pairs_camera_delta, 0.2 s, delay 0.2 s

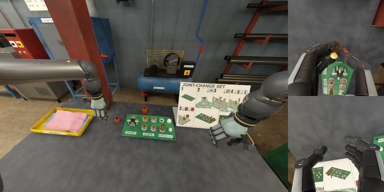R 357 206 435, 0 79 61, -97 -14 18, 42, tips 0 -30 145, 23 29 147, 0 29 146, -23 29 147. L -252 120 607, 0 79 61, 11 -61 79, 13, tips 0 13 144, 23 -7 144, 0 -17 148, -23 -7 144. Base. Head 6 37. Camera 560, 0 -79 -61

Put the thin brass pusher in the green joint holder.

R: position x=+1 y=+0 z=+1 rotation rx=+0.0 ry=-0.1 rz=+0.1 grip=+1 thumb thumb_x=+0 thumb_y=+0 thumb_z=+0 index index_x=+0 index_y=+0 index_z=+0 middle middle_x=+0 middle_y=+0 middle_z=+0 ring ring_x=+0 ring_y=+0 ring_z=+0 | L: position x=+66 y=-15 z=-1 rotation rx=-0.2 ry=+0.0 rz=-0.1 grip=-13 thumb thumb_x=+0 thumb_y=-7 thumb_z=-2 index index_x=+0 index_y=+1 index_z=+0 middle middle_x=+0 middle_y=+12 middle_z=-4 ring ring_x=+0 ring_y=+1 ring_z=+0 | base forward=+0 left=+0 turn_left=+0.0
